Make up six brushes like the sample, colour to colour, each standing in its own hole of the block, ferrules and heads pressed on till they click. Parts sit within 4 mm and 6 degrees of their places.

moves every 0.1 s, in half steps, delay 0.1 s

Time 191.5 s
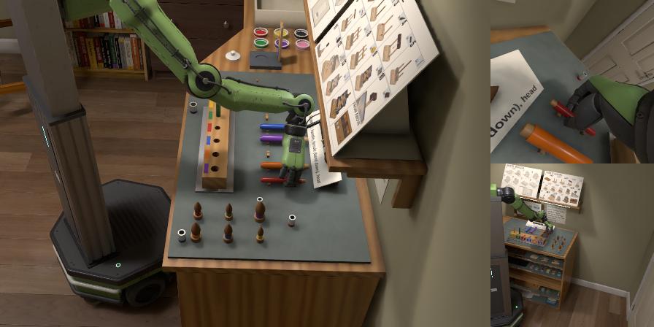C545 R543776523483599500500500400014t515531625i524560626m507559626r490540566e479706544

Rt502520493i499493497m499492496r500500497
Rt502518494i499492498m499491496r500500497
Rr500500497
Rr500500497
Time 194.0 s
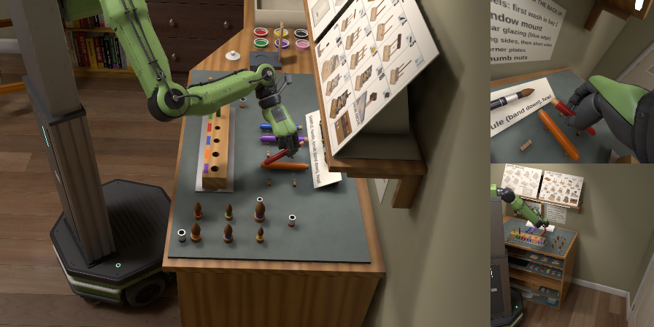C545 R541757538521598497545488411011t515534624i523560625m506560625r490543556e456706519

R489488529510468481500
R489488531512468483500
R491488529513468485500
R491490529515466487500
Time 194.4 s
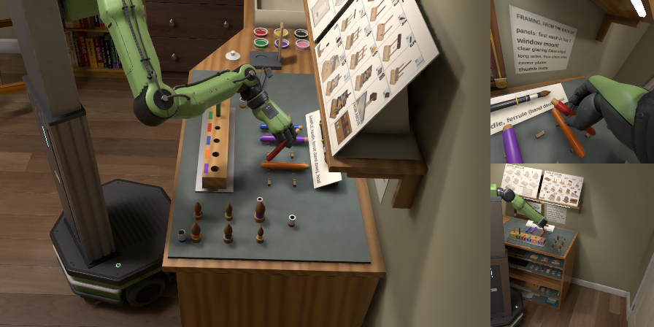C545 R539754544533594511562487423011t515534624i523560625m506560625r490543556e452698508

R491490529517466490500
R491492529517466492500
R491492529518466496500
R491496529520466498500
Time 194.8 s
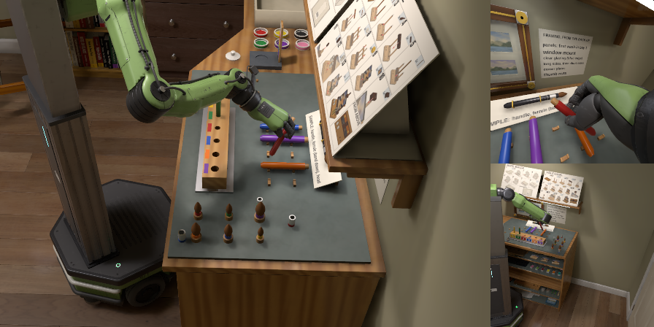C545 R538751551535589530579489439011t515534624i523560625m506560625r490543556e453686500

R493498529520468502500
R493500529522468502500
R493502529522468504500
R489502527522468504500
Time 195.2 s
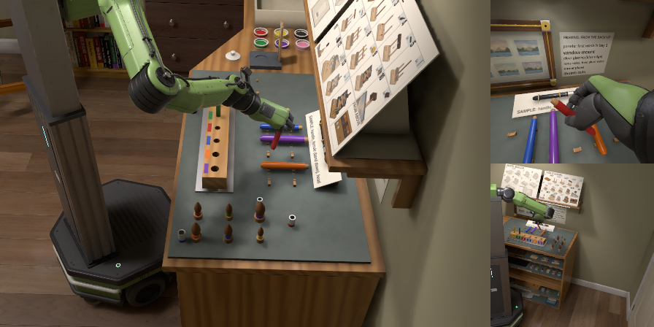C545 R536751557527584548590497456011t515534624i523560625m506560625r490543556e456678498

R486502523524468504500
R482500520524468506500
R478498518524470504500
R472496516526470504500
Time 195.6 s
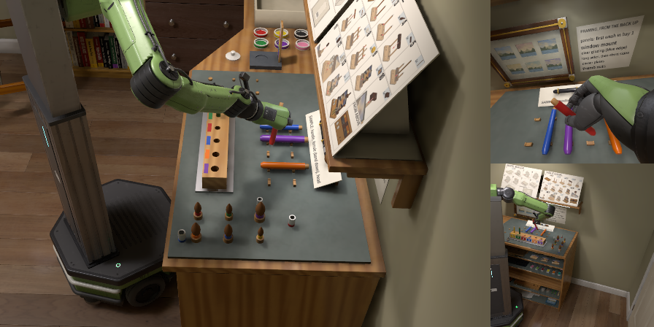C545 R533751563511575566597505478011t515534624i523560625m506560625r490543556e457674497

R467494513526470504500
R463490511526470504500
R457486510526472502500
R451486507528472503500
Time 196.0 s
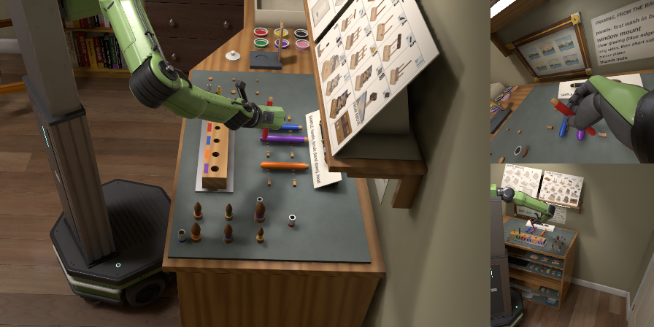C545 R525749567491560580599510504011t515534624i523560625m506560625r490543556e456675496

R447484505528472503500
R443482503528472503500
R438478500530472503500
R428480499530474501500
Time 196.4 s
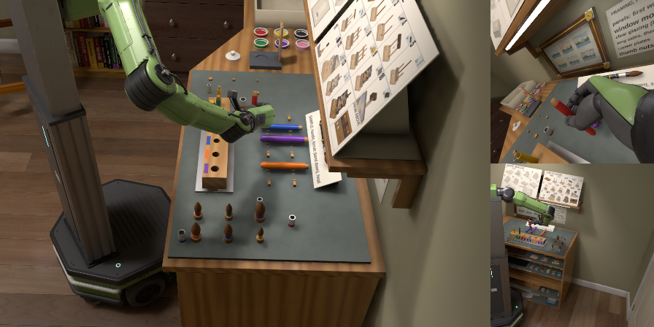C545 R513745568474542587596508525011t515534624i523560625m506560625r490543556e452677496

R420484497532476501500
R410494494530484499500
R410504492528492499500
R436512492518500500500
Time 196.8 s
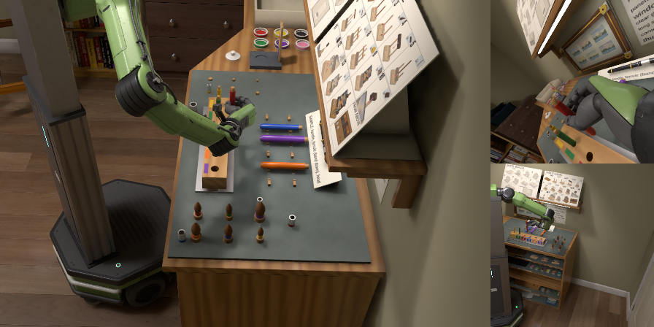C545 R495742567462523589592500539011t515534624i523560625m506560625r490543556e443683496

R470516495508506501500
R492514499
R498510502500504500500
hold
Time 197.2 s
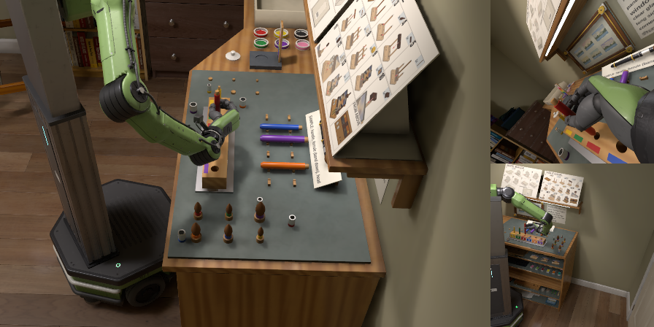C545 R489745567464518592593498536011t515534624i523560625m506560625r490543556e438686496

R500500500
hold
hold
hold
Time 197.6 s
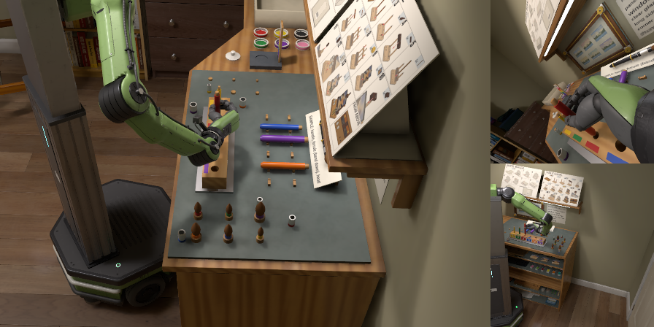C545 R489745567466518592593498535011t515534624i523560625m506560625r490543556e438686496

hold
hold
R500498502
hold
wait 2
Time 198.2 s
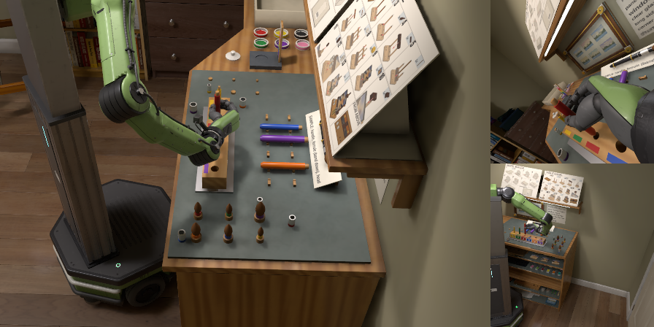C545 R489745567465518592593498536011t515534624i523560625m506560625r490543556e438686496

R500504502500502502500
R498510502502506502500
R498514502502508502500
R498516500502508502500
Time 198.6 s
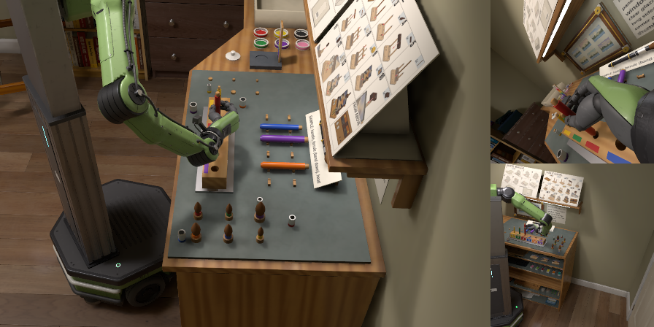C545 R489747567469517593595499532011t515534624i523560625m506560625r490543556e436688497

R498518500500510500500
R498520500500510500500
R498526502500514500500
R498532500500516500500
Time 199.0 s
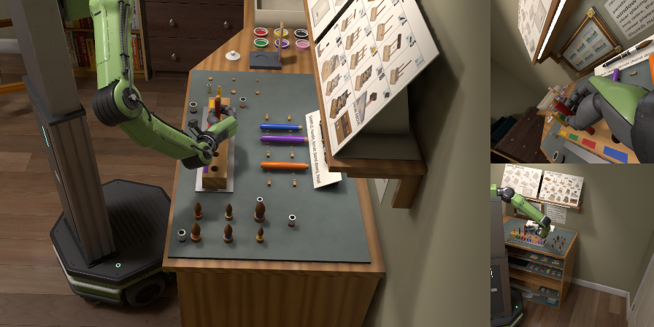C545 R489751567476517596597499524011t515534624i523560625m506560625r490543556e432692499

R496536500500516500500
R496536500500516500500
R498528500500512500500
R498518500500508500500
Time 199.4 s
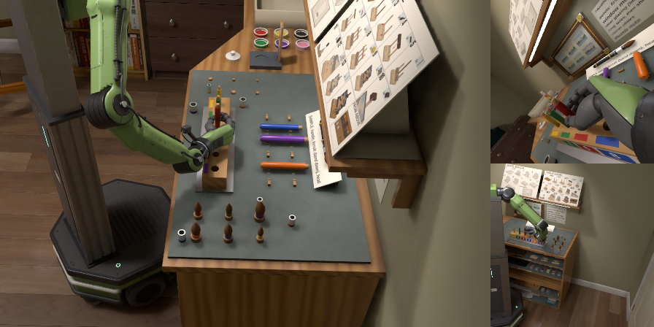C545 R489757567486516598599499514011t515534624i523560625m506560625r490543556e427698502

hold
Rt502516495i499491497
hold
hold
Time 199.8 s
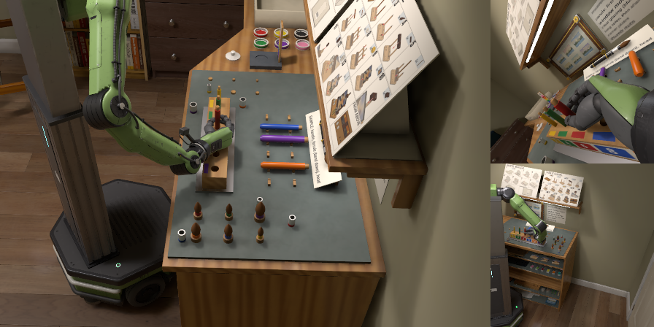C545 R489759567489516598599499512011t515534624i524560625m506560625r490543556e425700503

Rt501508498i499495499m500495498
Rt500501500i499500500m500499500
Rt500499500i500502500m500502500
R502498496500498500500t500498500i500503500m500503500
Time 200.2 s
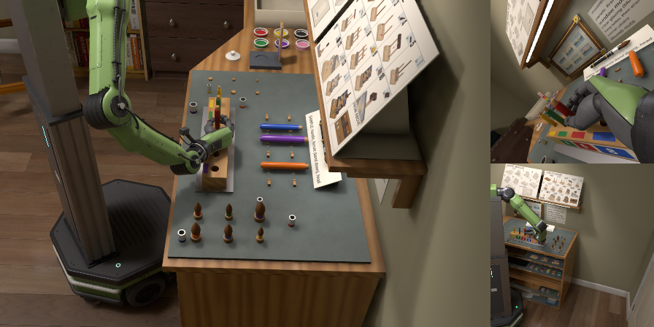C545 R489759567488516598599499512014t515532625i523562625m506561626r490543556e425699503

R508486475502492502500t500497500i500504500m500504500
R520478456502486504500t500501500i500499500m500499500
R546482458491492509500t500493500i500507500m500507500r500498504
R569494476480502516500i500505500r500499505
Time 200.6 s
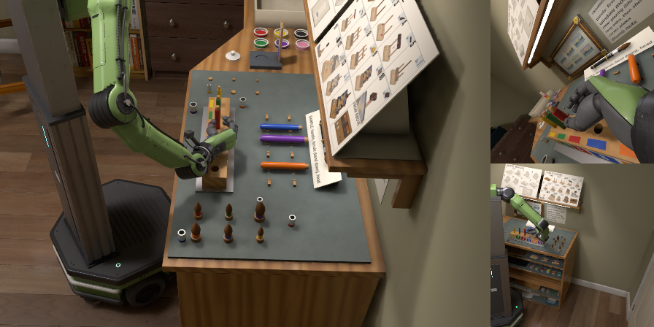C545 R493756560482518597598503518019t515530625i523564625m506564626r490542556e432695500

R574508499474512520500i500505500r500499505
R565516514472520517500r500499506
R558520523472524516500r500499505
R554518525473526514500r500499504
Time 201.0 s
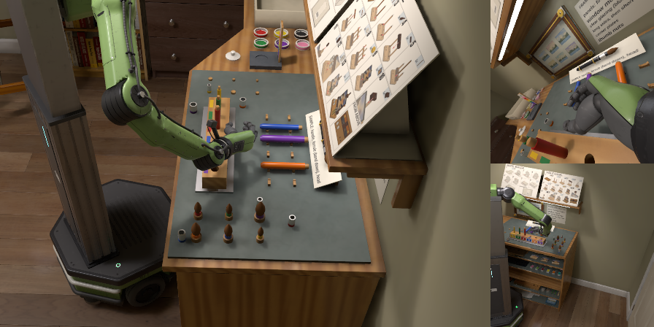C545 R507759561490534594598518504031t514524625i523569625m506570626r490541564e439689498

R548514525473528512500
R542510524473528510500
R536506523475530508500
R530502521475532506500
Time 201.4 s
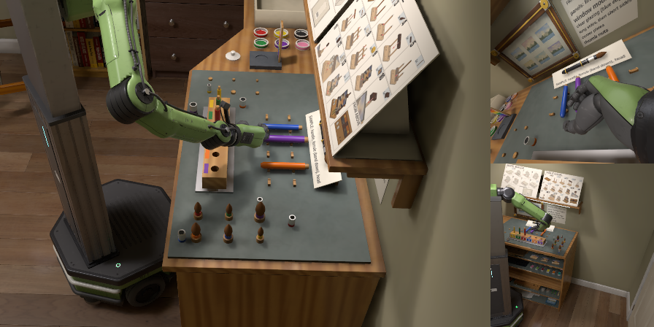C545 R516761565503548587596524483031t514524625i523569625m506570626r490540566e442688498

R524500518478532504500
R521498516478532504500
R517498514478534504500
R515496515478534504500
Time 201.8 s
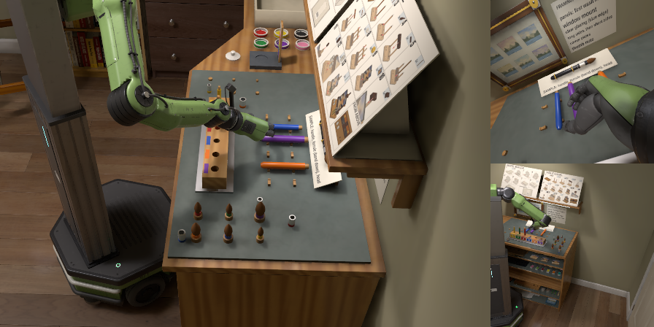C545 R523762569523564574586522454031t514524625i523569625m506570626r490540566e441694501

R514498517478534504500
R516500520479534508500
R516502520479532512500
R518502520480530516500
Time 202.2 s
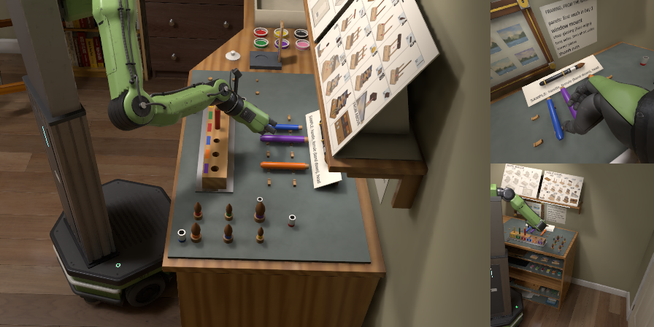C545 R526762572534575556571518432031t514524625i523569625m506570626r490540566e438708512

R520502522482528520500
R522500522484528523500
R522500520485526527500
R523500516487524529500
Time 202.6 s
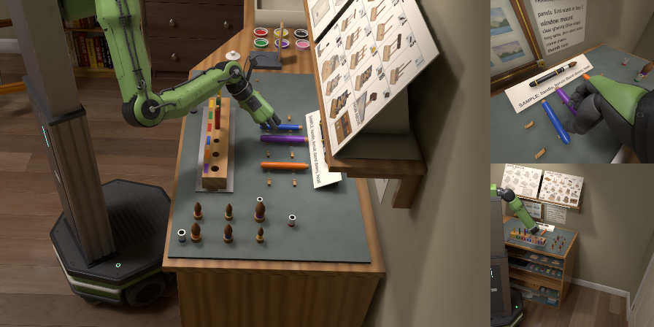C545 R531762576531586540553520418031t514524625i523569625m506570626r490540566e444719530

R523502516489524531500
R523502516489522531500
R525502514491522531500
R525502514493522531500
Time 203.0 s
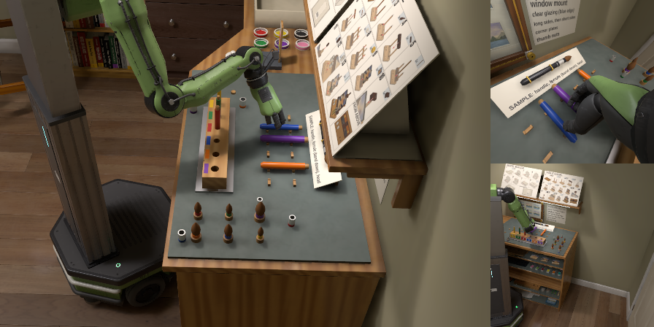C545 R534763578518593531537523410031t514524625i523569625m506570626r490540566e453722543

R525502514493520533500
R525504512493520533500
R525508510495520534500
R523512510497518532500
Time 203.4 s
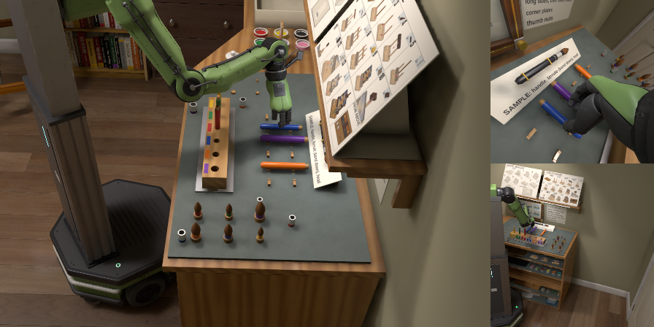C545 R540764581496597526514526404031t514524625i523569625m506570626r490540566e471717562

R519514508497514528500
R514514505498512520500
R508512503499508512500
R504508500499504506500
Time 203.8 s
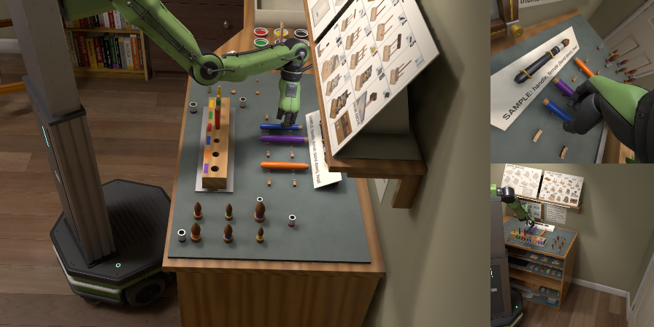C545 R542767583483595526501526404031t514524625i523569625m506570626r490540566e480711570

hold
hold
hold
R500522500500500500500
R500542500502500500500t501502500m500499500
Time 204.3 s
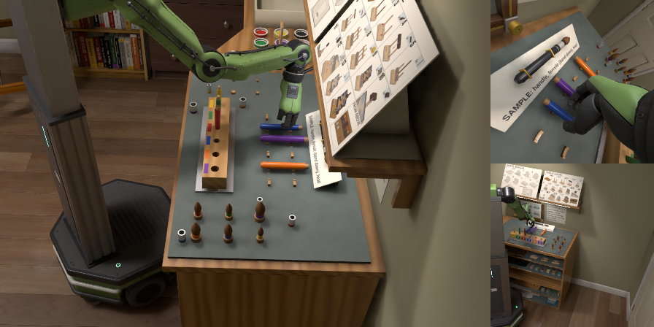C545 R543768583483595526500526404031t514524625i523569625m506570626r490540566e481710571

R500542500t501507499i500498500m500497499
R500528500t500502500m500497500
R500514500t500507498i500497499m500497499r500500499
R498506500500500500500t500498500i500499500m500500501r500500501
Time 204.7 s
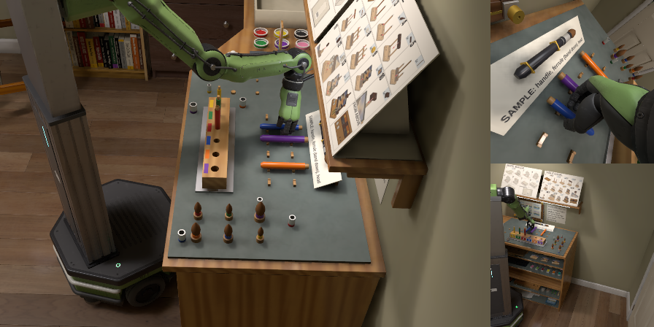C545 R543775583482595527500528404024t515528624i523568625m506566625r490540566e481710572

hold
Rt500501501i500498501m500497501r500500501
Ri500496500m500495500
Rt500505500i500494500m500494500
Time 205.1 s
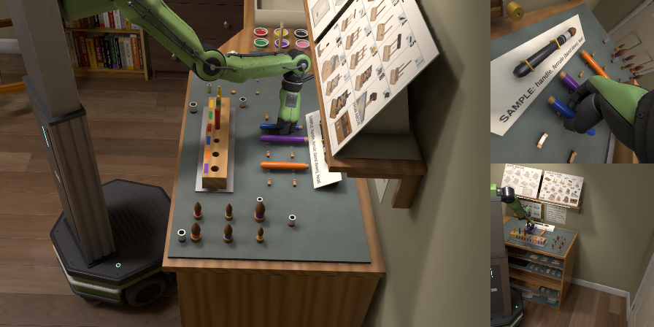C545 R542776583482595527500527404020t515529625i523565626m506563626r490540567e481710572

Rt500503500i500494500m500494500
Rt500500499i500495500m500499500
Ri500494500
Rt500507498i500498499m500496498r500500499
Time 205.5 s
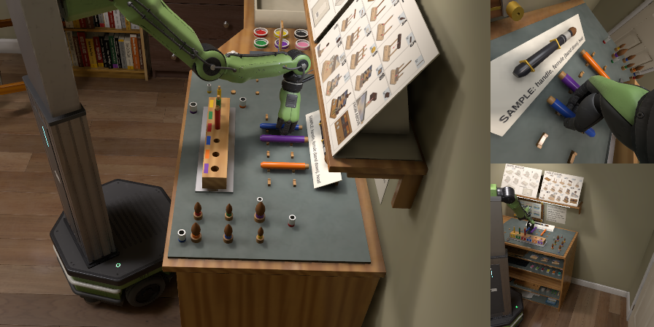C545 R542776583482595527500528404016t515528624i524559626m506560626r490540567e481710572

Rt501515497i499496498m500493497r500500497
Rt502520495i499494497m499491496
Ri499492497m499491496r500500497
Rm499490496r500500497
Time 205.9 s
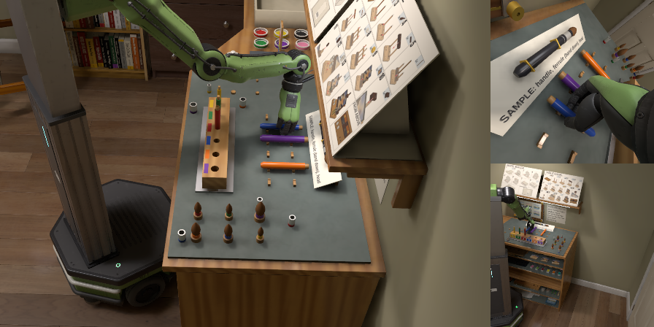C545 R542776583482595527500528404013t515531624i524560626m506560626r490540563e481710572

Ri498491497r500500497
Rr500500497
hold
Rr500501497
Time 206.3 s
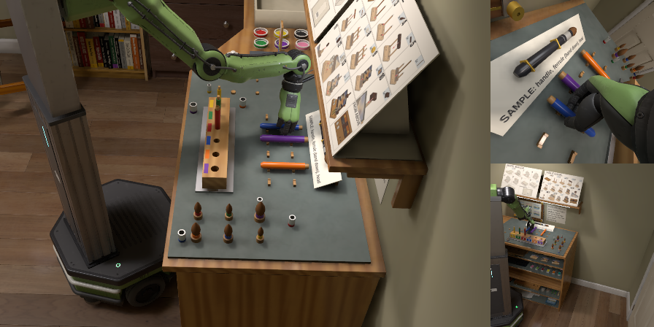C545 R542776583482595527500528404013t515531624i523560625m506559626r490540560e481710572

R500494500
R500472500498500500500
R500450500498500498500r500501498
R492448501499494488500
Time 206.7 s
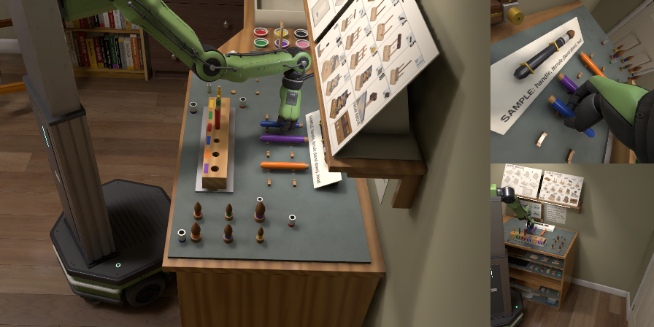C545 R543771583483595526501527404013t515531624i523560625m506559626r490541557e480710571

R480460502502488478500
R472472501503482470500
R472478499505480466500
R472484499507480467500
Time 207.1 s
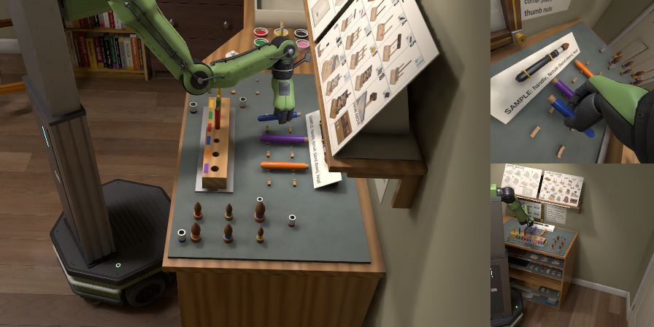C545 R538764583499596527517527405013t515531624i523560625m506559626r490542556e468719561

R474488502509480467500
R476490502509478469500
R474490500509478469500
R474490500511478469500
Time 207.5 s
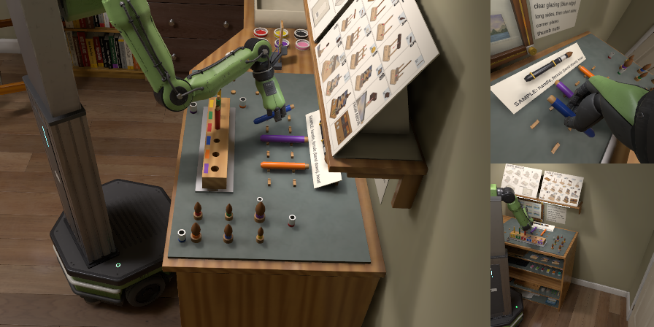C545 R534761583517593534538525411013t515531624i523560625m506559626r490542556e455723548

R476492498513478469500
R476492498513478469500
R476492496515478471500
R478492496515476473500
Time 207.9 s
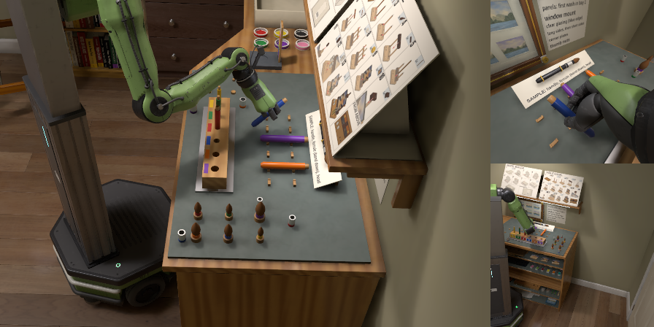C545 R530759583529585544555523419013t515531624i523560625m506559626r490542556e446722537

R478492494515474473500
R481492492516472475500
R483492490518472478500
R483492490520470482500
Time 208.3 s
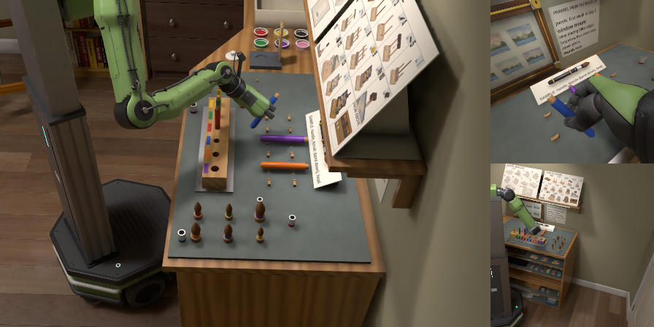C545 R526757582534573559573519434013t515531624i523560625m506559626r490542556e438715521

R485494491519468486500
R487494491519466488500
R489494489519466492500t500518494m500491496r500501500
R487494487521466494500
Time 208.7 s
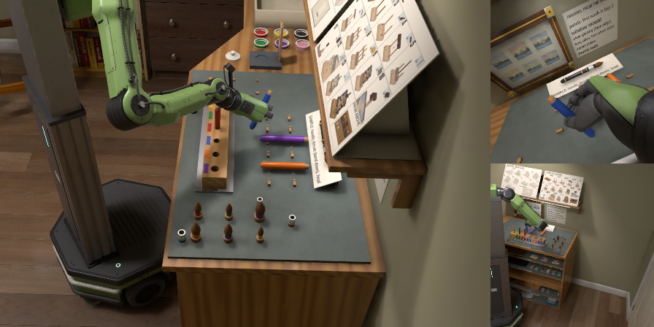C545 R522755580524560577589518458013t515531624i523559625m506559626r490542556e439699504

R487494485521464494500
R488490483519464494500
R486488481518466496500
R482484478518466496500
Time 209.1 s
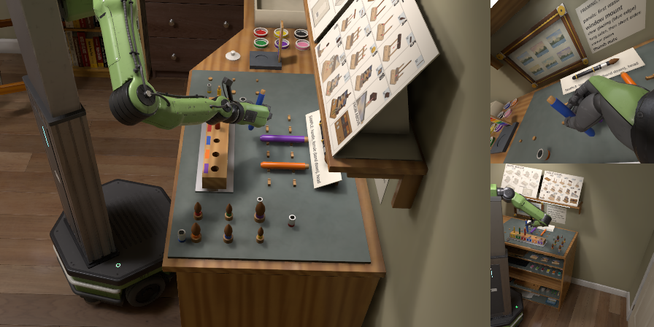C545 R518753577504548588597519485013t515531624i523559625m506559626r490543556e444689499

R478480474520464496500
R475476470520464496500
R471474465521466494500
R465472463521466494500
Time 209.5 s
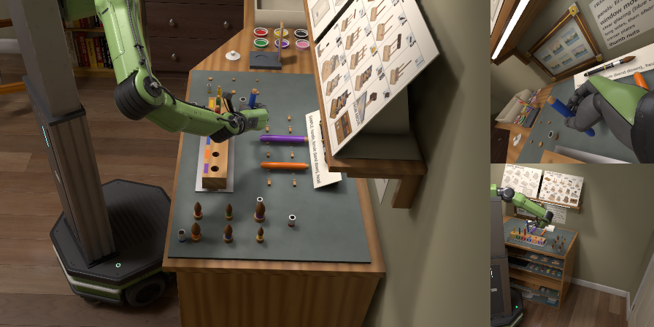C545 R513749572485536592598516509013t515531624i523559625m506559626r490543556e447684497

R458470458521466494500
R448470451521466492500
R439474446521468490500
R427488441519474490500
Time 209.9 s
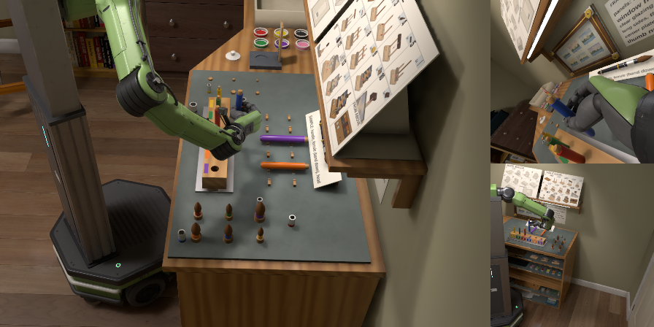C545 R501742560463524590593506537013t515531624i523559625m506559626r490543556e448680496

R425502445517484492500
R443512461511496495500
R470516481504504496500
R488514495502506498500
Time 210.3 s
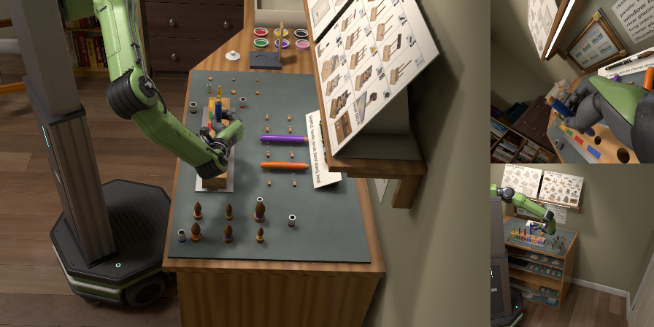C545 R490744552460519590591498541013t515531624i523559625m506559626r490543556e442683495

R498508500
hold
hold
hold
R500508502498504502500
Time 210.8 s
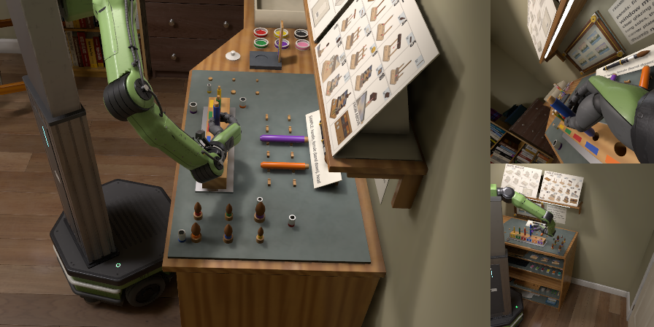C545 R489745552461518590592498540013t515531624i523559625m506559626r490543556e441684496

R500516502496508502500
R498520502498510502500
R498522500500510500500
R496528500500514500500
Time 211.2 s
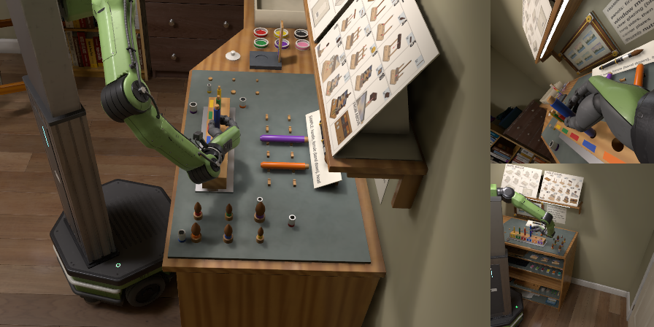C545 R489748552466519592594499535013t515531624i523559625m506559626r490543556e439685496

R498534500500516500500t502518494i499492497
R496538500500518500500
R496540500498518500500
R498532500498514500500
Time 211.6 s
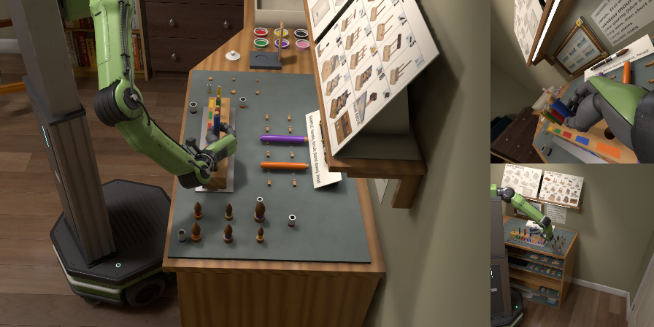C545 R489756552479519596598499522013t515531624i524559625m506559626r490543556e432693499

R498520500500510500500
hold
R500504500
hold
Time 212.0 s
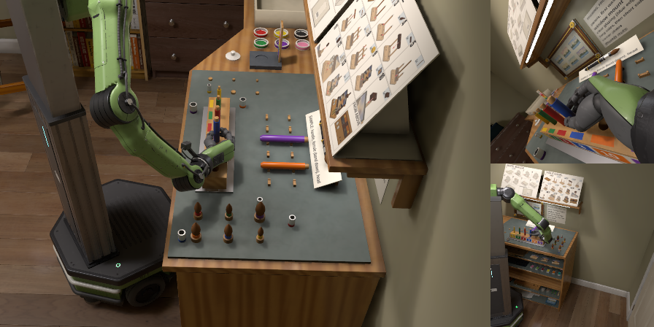C545 R489759552483519597598499517013t515531624i524559625m506559626r490543556e430696501

R500500500
Rt501513496i499494498m500493497
Rt500505499i500498499m500497499
R500498498t500499500i500501500m500501500
Rt500498500i500502500m500502500
R500498496500498500500t500497500i500503500m500503500
